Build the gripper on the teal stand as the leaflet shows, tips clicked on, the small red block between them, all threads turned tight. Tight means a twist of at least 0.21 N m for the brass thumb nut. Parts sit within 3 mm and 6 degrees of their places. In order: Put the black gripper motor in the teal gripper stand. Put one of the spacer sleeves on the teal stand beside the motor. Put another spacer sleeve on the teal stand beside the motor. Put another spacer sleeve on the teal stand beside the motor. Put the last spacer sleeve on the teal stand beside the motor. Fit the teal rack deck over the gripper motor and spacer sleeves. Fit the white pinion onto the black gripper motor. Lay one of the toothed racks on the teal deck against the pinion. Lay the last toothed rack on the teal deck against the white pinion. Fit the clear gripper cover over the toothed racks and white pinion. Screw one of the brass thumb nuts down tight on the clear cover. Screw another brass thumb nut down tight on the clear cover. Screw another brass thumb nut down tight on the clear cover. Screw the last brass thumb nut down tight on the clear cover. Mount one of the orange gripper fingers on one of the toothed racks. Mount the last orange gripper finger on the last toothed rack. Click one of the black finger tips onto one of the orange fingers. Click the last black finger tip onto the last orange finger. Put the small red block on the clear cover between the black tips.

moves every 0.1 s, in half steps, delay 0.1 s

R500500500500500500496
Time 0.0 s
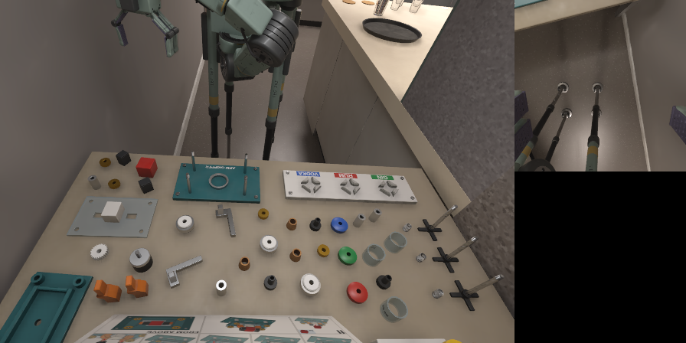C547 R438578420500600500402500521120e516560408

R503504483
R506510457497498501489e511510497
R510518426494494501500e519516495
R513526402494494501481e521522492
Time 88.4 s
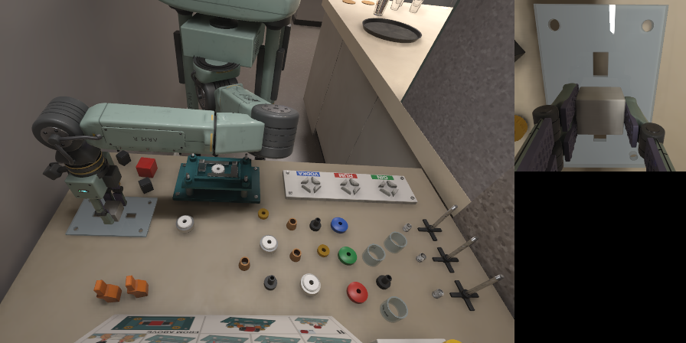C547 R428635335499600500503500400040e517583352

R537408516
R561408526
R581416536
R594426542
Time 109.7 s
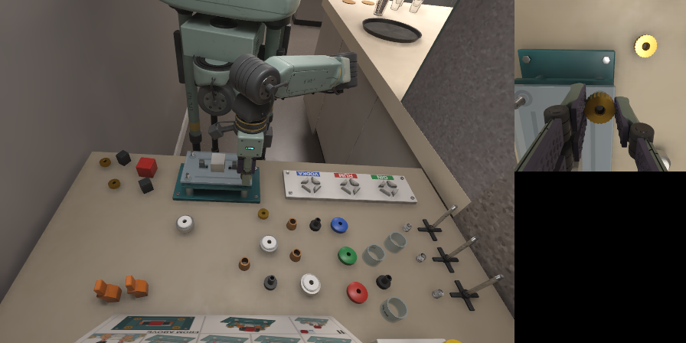C547 R506620356500600500493500400026e565582420

R502500501500612500500e501510494
R502500501500610500500e499502497
R500500500500612500500e498494503
R500500500501612498500e500496500
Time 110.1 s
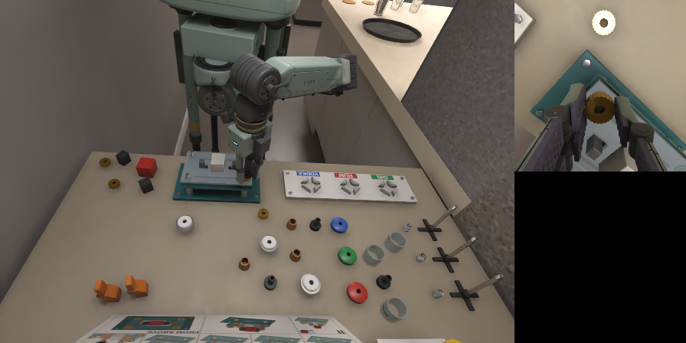C547 R505620356500600500422500437026e566583419

R500500500500610500500e499500497
R500500500500610500500e501496503
R500500500498608499500e502512492
R501500498500594500500
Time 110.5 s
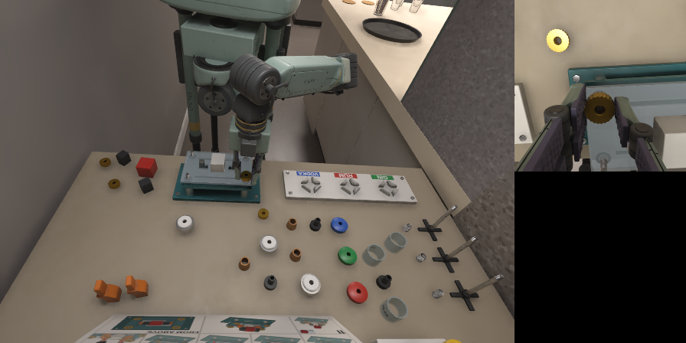C547 R506620356500600500401500513026e565582419

R501500498500574500510
R501500498500540500508
hold
hold
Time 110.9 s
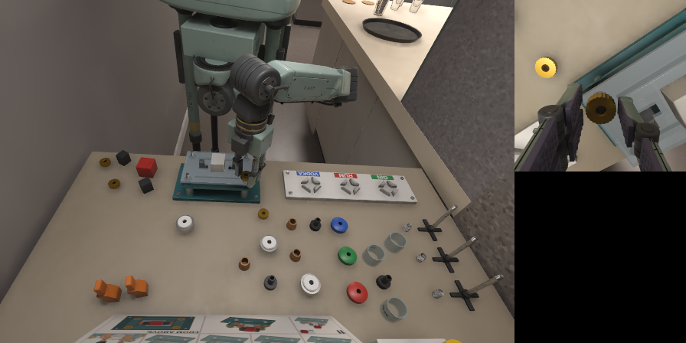C547 R506620356500600500416500555035e567589415

R499502502500494500500e499492506
R499500502500472500500e497478517
R500500500500446500500
R500498500500418500500
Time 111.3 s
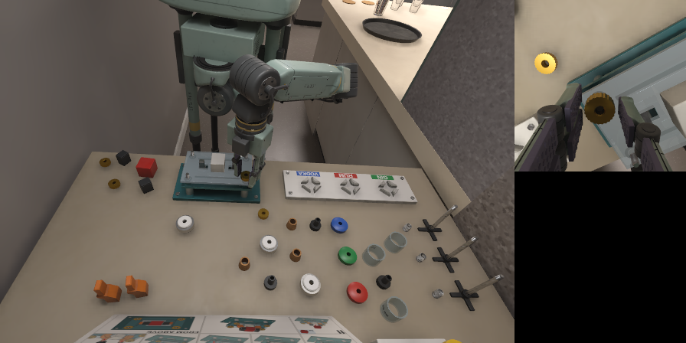C547 R506620356500600500409500542035e567587416

R500500500500398500500e484440537
R500500500500390500500
R500500500498388499500e488464523
R500500500500390500500e500498504
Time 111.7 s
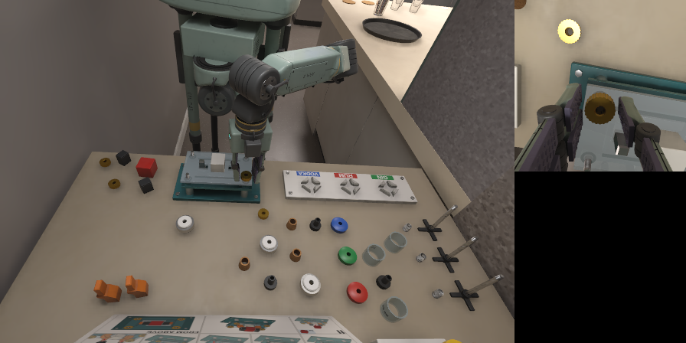C547 R506620356500600500404500471035e563575423

R501500498499388502500e504510498
R500498500500386500500e502502501
R500500500500388500500e499496502
R500500500500390500500e500500500
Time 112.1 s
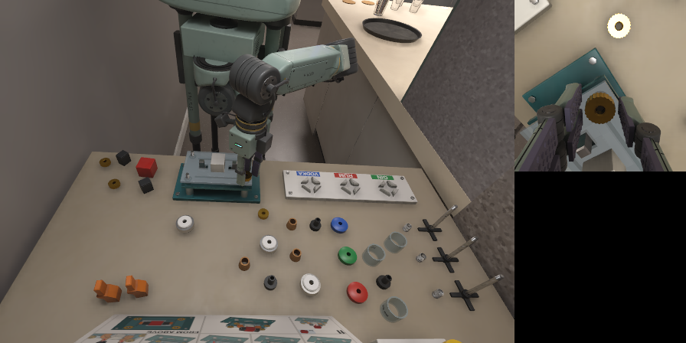C547 R506620356500600500457500410035e563575424

R500500500500390500500e503504499
R500500500500388500500e500500500
R500500500500390500500e499498502
R500500500500388500500e500502500
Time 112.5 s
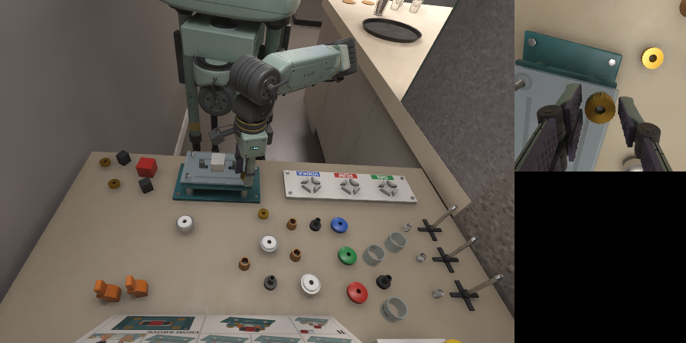C547 R506620356500600500536500407035e563575424

R500500500500388500500e501504498
R500500500500388500500e499498502
R500500500500390500500e499496502
R500500500500390500500e501502498
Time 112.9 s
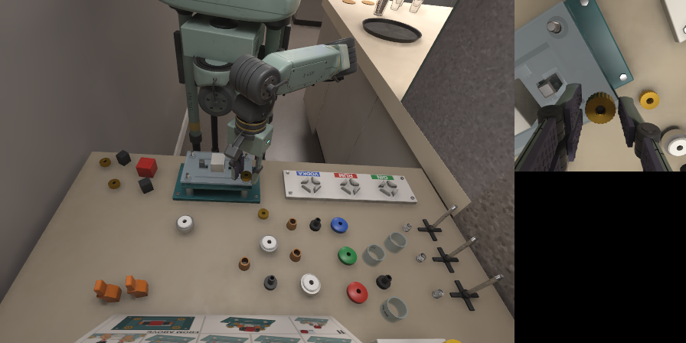C547 R506620356500600500593500462035e563574424

R500500500500386500500e501502498
R500500500500388500500e499498502
R500500500500388500500e501504498
R500500500500388500500e503508495
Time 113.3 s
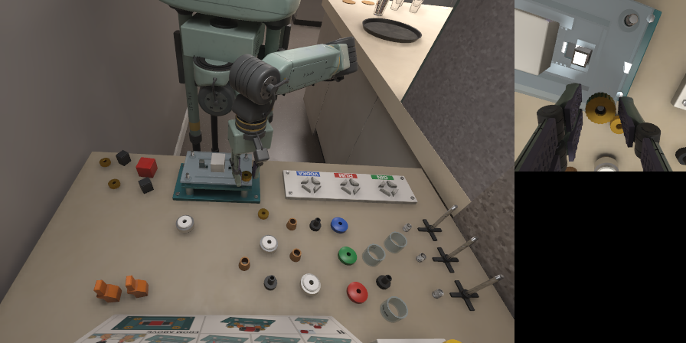C547 R506620356500600500590500543035e563574424

R500500500500388500500e503508495
R500500500500388500500e502504497
R500500500500390500500e500500500
R500500500500390500500e499496502
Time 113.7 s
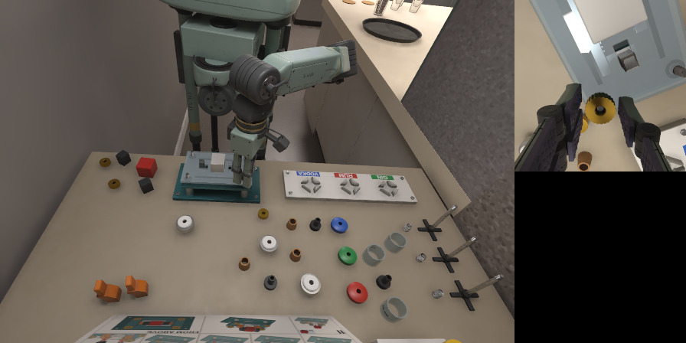C547 R506620356500600500530500596035e563576423

R500500500500392500487e496490507
R500500500500408500500e496490507
R500500500500430500500e500500500
R500500500500458500500
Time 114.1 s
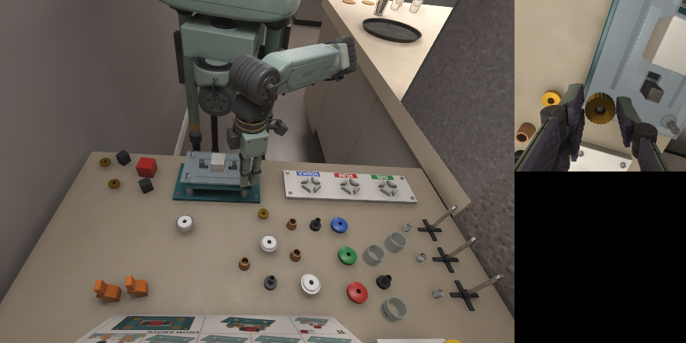C547 R506620356500600500459500591028e563574424

hold
hold
R500500500500500500493
R500500500500500500504
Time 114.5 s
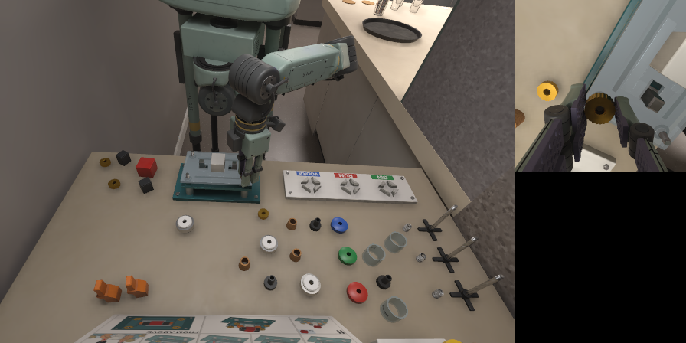C547 R506620356500600500448500586026e563574424

hold
hold
R500500500500528500500e510524487
R500500500500558500500
R500500500502584501500e512532481
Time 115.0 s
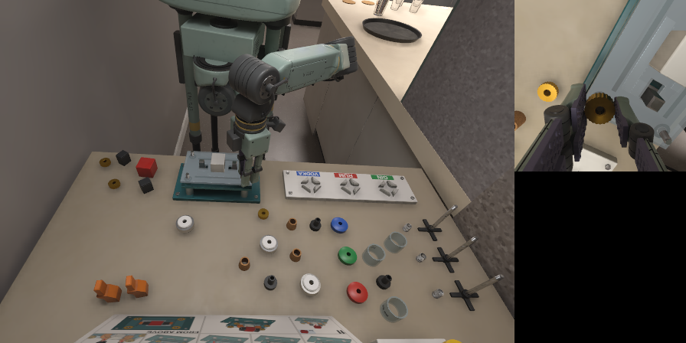C547 R506620356500600500455500589026e563576423

R500500500500600500500e508526486
R500500500500612500500e504514493
R500500500500612500500e499502497
R500500500500612500500e501508494
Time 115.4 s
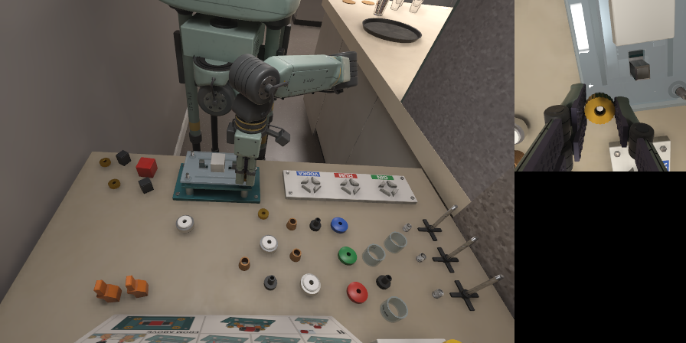C547 R506620356500600500523500597026e565581420

R500500500500612500500e500506493
R500500500500610500500e499498502
R500500500500610500500e499498502
R500500500500610500500e499502497
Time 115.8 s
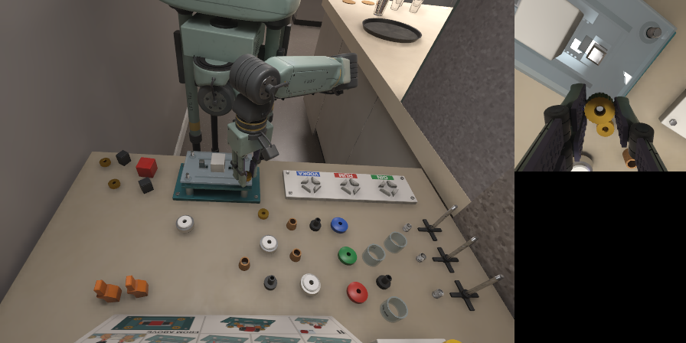C547 R506620356500600500587500549026e566582420

R500500500500612500500e498498499
R500500500500610500500e498494503
R500500500500612500500e498498499
R500500500501612498500e501500498
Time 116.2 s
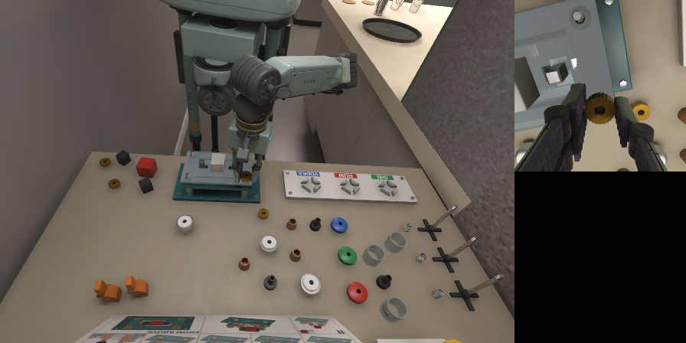C547 R506620356500600500596500471026e565582420

R500500500500614500500e498496499
R500500500500612500500e498494503
R500500500500612500500e500500500
R500500500500610500500e501502498
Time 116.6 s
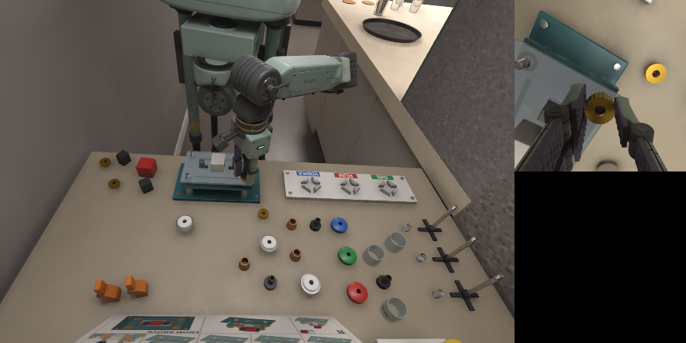C547 R506620356500600500543500410026e565581420

R500500500500612500500e503504499
R500500500500610500500e502506497
R500500500500610500500e501504498
R500500500500612500500e501498503
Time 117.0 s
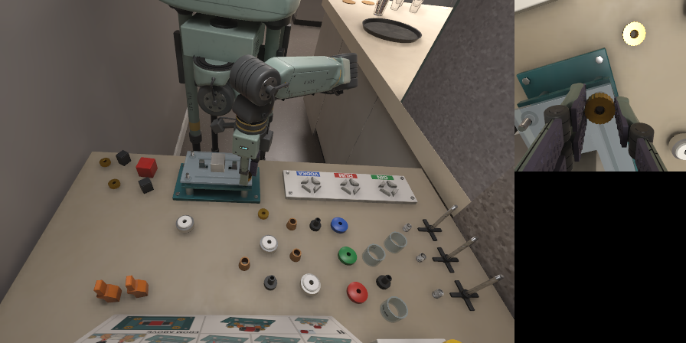C547 R506620356500600500464500407026e566582419

R500500500500610500500e500494504
R500500500500614500500e502500504
R500500500500612500500e502502501
R500500500500612500500e501498503
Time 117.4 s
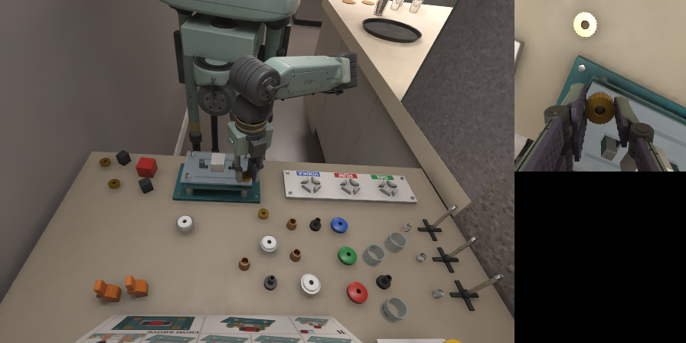C547 R506620356500600500407500463026e565582419

R500500500500606500500e504514493
R500500500500592500500
R500500500500572500510e509538477
R500500500500542500509
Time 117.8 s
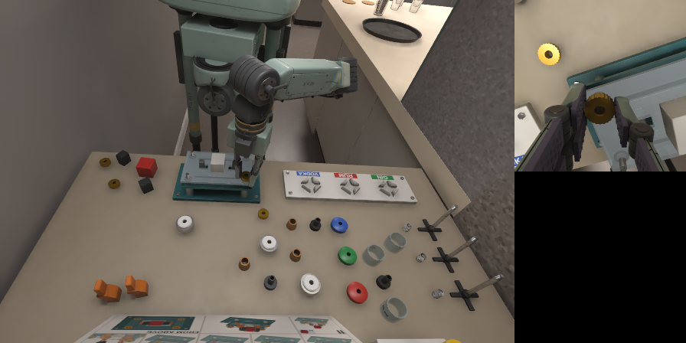C547 R506621356500600500407500538026e566585417

hold
hold
R500500500500494500500
R500500500500472500500
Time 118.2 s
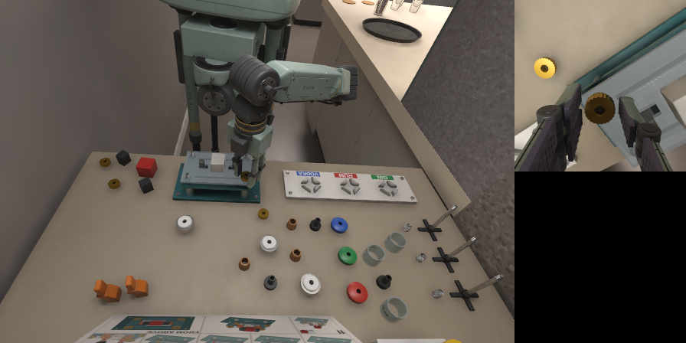C547 R506621356500600500416500554035e567588415

R500500500500446500500
R500500500500416500500e489450533
R500500500499398502500
R500500500499390502500
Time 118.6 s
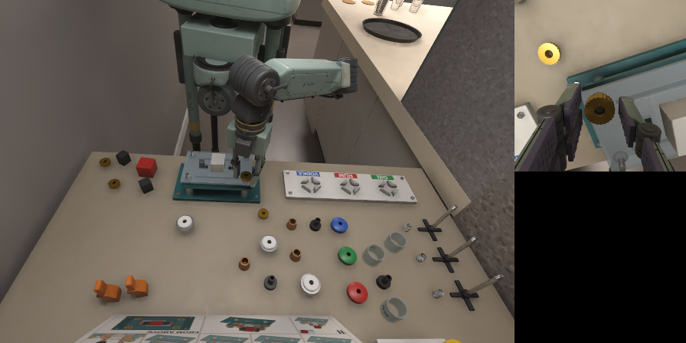C547 R506621356500600500402500521035e565582419

R500498500500392500500e489466521
R500500500500388500500e497492505
R500500500500388500500e503504499
R500500500500388500500e502502501
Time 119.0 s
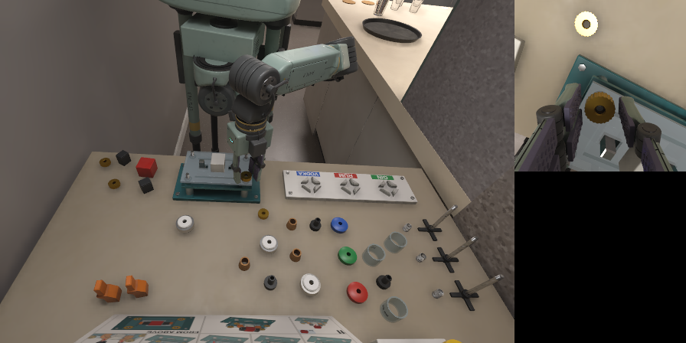C547 R505621356500600500418500443035e563574424

R500500500500390500500e499498502
R500500500500388500500e500502500
R500500500500388500500e503504499
R500500500500388500500e500500500
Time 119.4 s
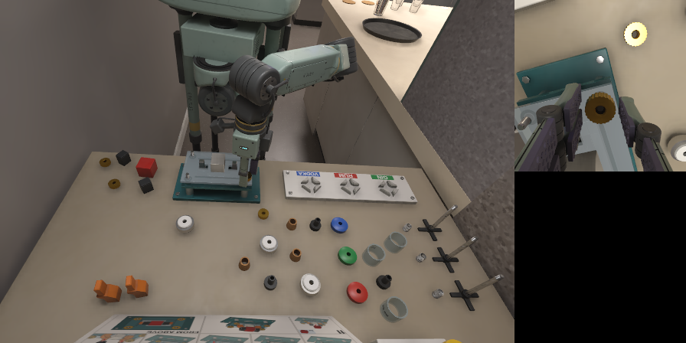C547 R505621356500600500486500401035e563575424

R500500500500390500500e499496502
R500500500500386500500e500500500
R500500500500386500500e501504498
R500500500500388500500e500500500
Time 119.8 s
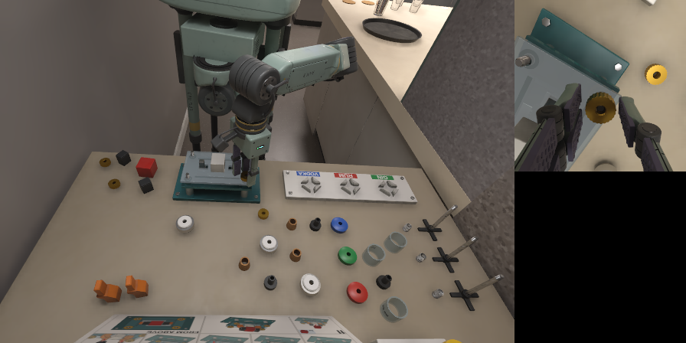C547 R505620356500600500563500422035e563574424

R500500500500390500500e499496502
R502500501500390500500e500502500
R500500500500388500500e501504498
R501500498500388500500e500500500
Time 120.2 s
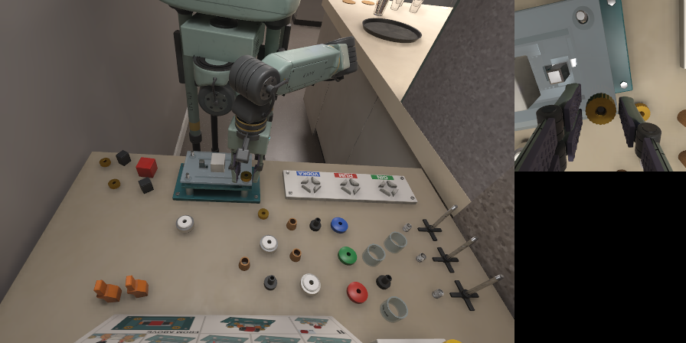C547 R506621356500600500600500493035e563574424

R500500500500388500500e499496502
R500500500500386500500e501502498
R500500500500390500500e501504498
R500500500500388500500e504510493
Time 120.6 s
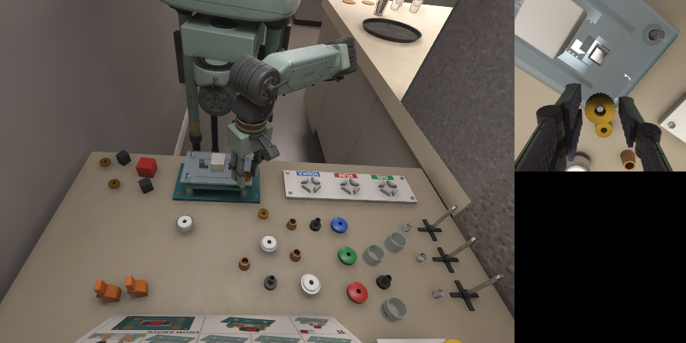C547 R506621356500600500573500568035e563574424

R500500500500388500500e502506497
R500500500500390500500e500498500
R500500500500390500486e494488506
R500500500500406500500e495490504
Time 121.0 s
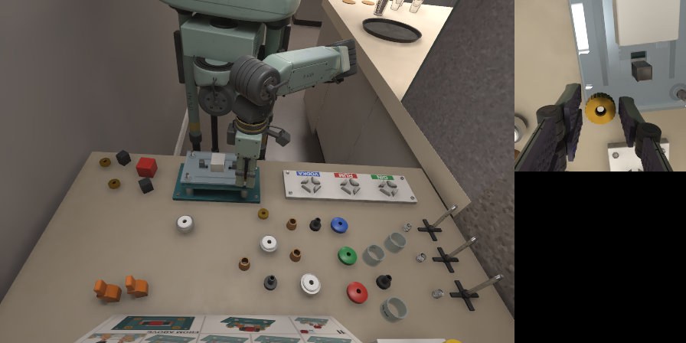C547 R506621356500600500500500600035e563575424

R500500500500428500500e500502500
R500500500500460500500
hold
hold
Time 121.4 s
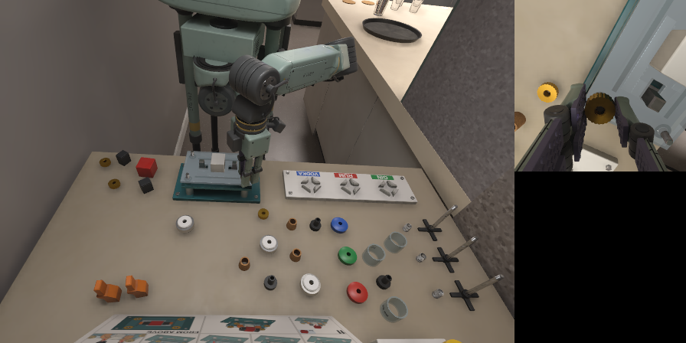C547 R506621356500600500449500586026e563574424

R500500500500500500493
R500500500500500500504
R500500500500506500500e506510494
R500500500500528500500
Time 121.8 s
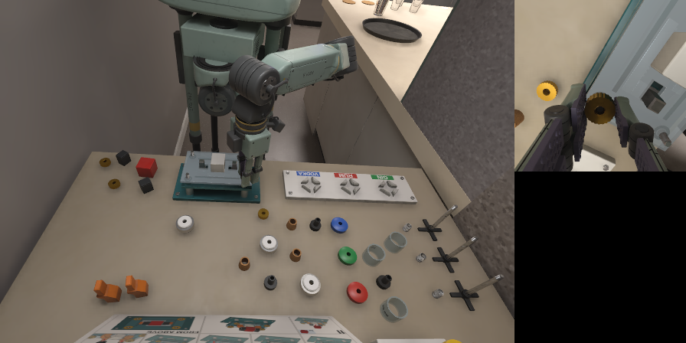C547 R506621356500600500448500585026e563574424

R500500500500556500500
R500500500500584500500e509530485
R500500500500600500500e507526485
R500500500500610500500e504514493
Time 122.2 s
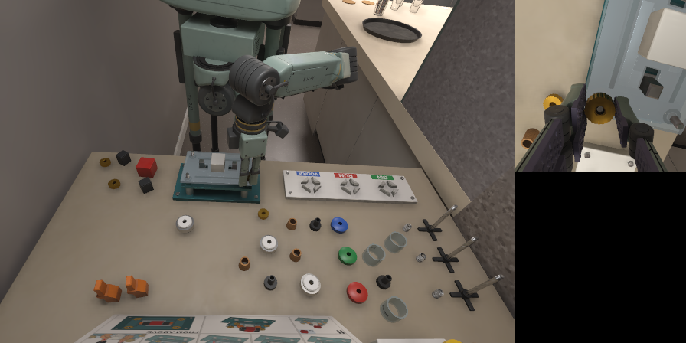C547 R506621356500600500483500598026e565579421

R500500500500610500500e504512493
R500500500500612500500e503510495
R500500500500610500500e500500500
R500500500500610500500e498494503
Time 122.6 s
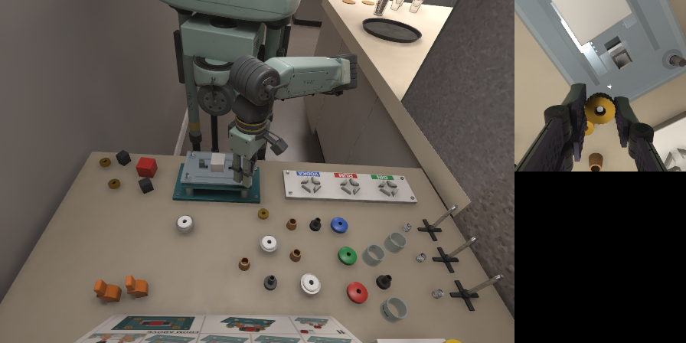C547 R506621356500600500560500580026e566583419

R500500500500610500500e499498502
R500500500500612500500e498500499
R500500500500612500500e497496501
R500500500500612500500e497494501
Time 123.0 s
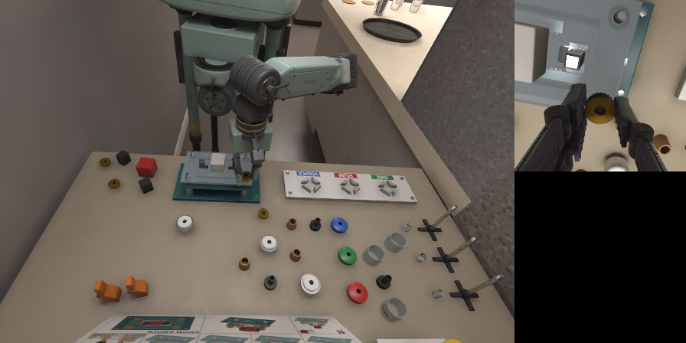C547 R506621356500600500599500512026e566582420

R500500500500612500500e498498499
R500500500500612500500e499500497
R500500500500610500500e499496502
R500500500500610500500e500504496
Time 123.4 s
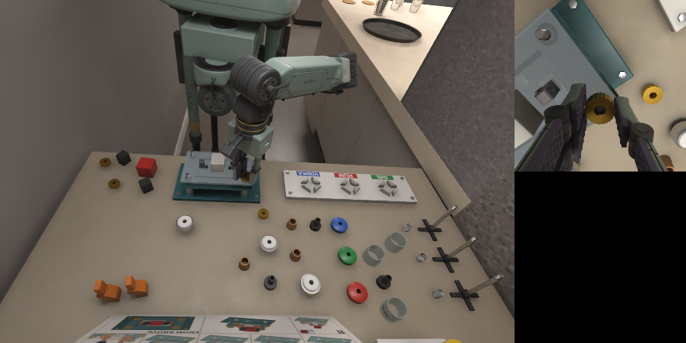C547 R506621356500600500576500435026e565582420

R500500500500610500500e501508494
R500500500500612500500e501502498
R500500500498614499500e499496502
R500500500498612499500e499498502
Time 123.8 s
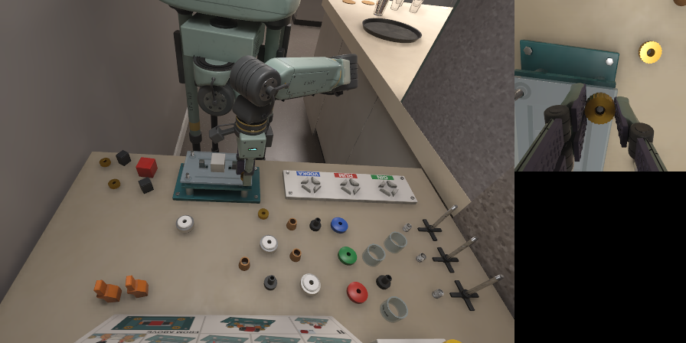C547 R506621356500600500505500400026e566582419

R500500500500610500500e500500500
R500500500500612500500e499496502
R500500500500612500500e498494503
R500500500500610500500e501500503
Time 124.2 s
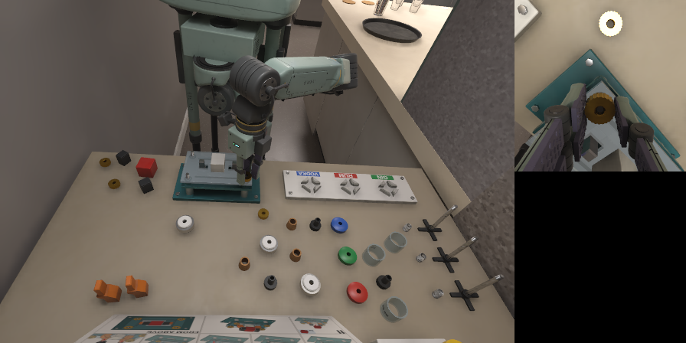C547 R506621356500600500429500429026e566582420

R500500500500610500500e501504498
R500500500500612500500e502504497
R500500500500608500500e504514490
R500500500500592500500e505524484
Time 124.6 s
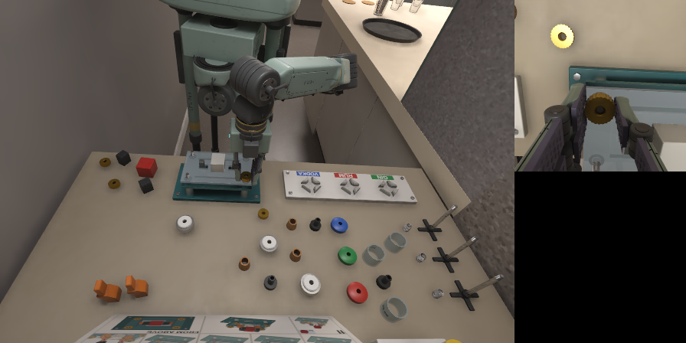C547 R506621356500600500400500493026e566582420

R500500500500574500510
R500500500500540500509
R500500500500516500500
R500500500
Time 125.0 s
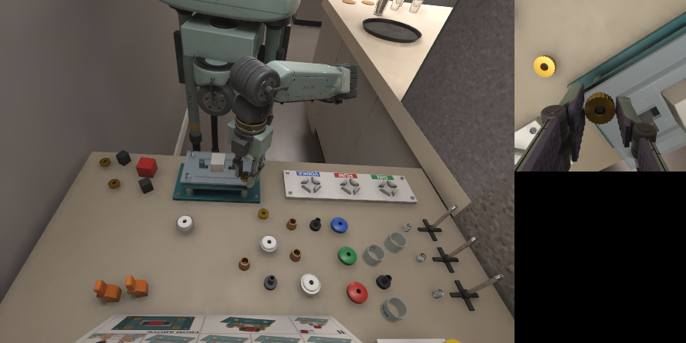C547 R506621356500600500415500553033e567588416

R500500500500494500500
R500500500500470500500
R500500500500442500500
R500498500500414500500e487448532
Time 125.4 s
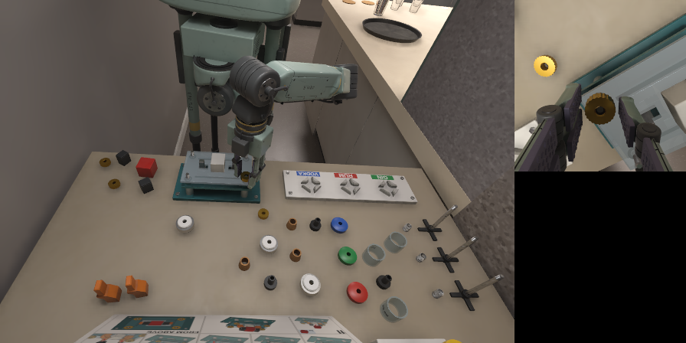C547 R506621356500600500412500547035e567587417

R500498500500392500500
R500500500500384500500e485452528
R500500500500384500500e492476516
R500500500500384500500e499494506
